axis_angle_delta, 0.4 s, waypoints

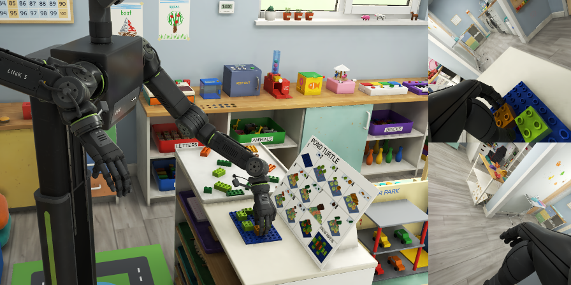R 278 -442 421, -1 0 -100, 92 -39 -1, 81, tips 13 -10 103, 18 89 104, 3 90 105, -11 90 102, -24 88 86. L 559 79 27, 1 -1 -100, -49 87 -1, 41, tips 13 -13 105, 20 -66 106, 6 -66 105, -9 -34 54, -18 -33 49. Base. Camera 675 -1260 910, -19 90 -40, 97 23 5

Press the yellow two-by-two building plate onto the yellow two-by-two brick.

right position: 0.0 0.0 0.0; thumb: 0.0 0.0 0.0
left position: 0.0 0.0 1.9; thumb: 0.0 0.0 0.0; index: 0.0 -0.1 0.0; middle: 0.0 0.0 0.0; ring: 0.0 0.0 0.2; little: 0.1 0.0 0.1
base: 0.0 0.0 0.0
